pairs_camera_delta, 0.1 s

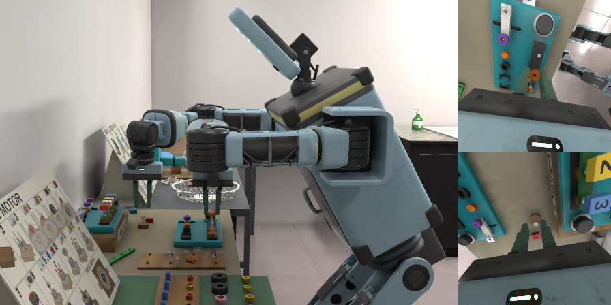R -253 149 1634, -2 99 17, -100 -2 -4, 24. L -49 163 1577, -2 99 16, 100 1 5, 21. Base. Camera 1297, 2 -99 -16

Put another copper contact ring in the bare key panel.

R: position x=+0 y=+0 z=+0 | L: position x=+0 y=+4 z=+1 grip=-10 | base forward=+0 left=+0 turn_left=+0.0
